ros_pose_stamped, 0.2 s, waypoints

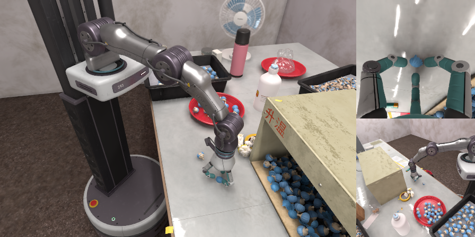R 544 -6 13, 0 0 -100, 85 53 0, 32, tips 0 -22 111, 20 11 111, -20 11 111. Camera 685 -454 646, -44 63 -64, 83 56 -1
pose: {position: {x: 0.5435, y: -0.0056, z: 0.0132}, orientation: {x: 0.487, y: 0.874, z: 0.000, w: 0.002}}
gripper: {position: 0.0319}
thumb: {thumb_x: 0.0000, thumb_y: -0.0224, thumb_z: 0.1113}
index: {index_x: 0.0199, index_y: 0.0115, index_z: 0.1114}
middle: {middle_x: -0.0195, middle_y: 0.0113, middle_z: 0.1114}

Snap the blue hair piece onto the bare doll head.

pose: {position: {x: 0.5443, y: -0.0062, z: 0.0005}, orientation: {x: 0.482, y: 0.876, z: 0.000, w: 0.002}}
gripper: {position: 0.0325}
index: {index_x: 0.0199, index_y: 0.0116, index_z: 0.1113}
middle: {middle_x: -0.0196, middle_y: 0.0114, middle_z: 0.1113}
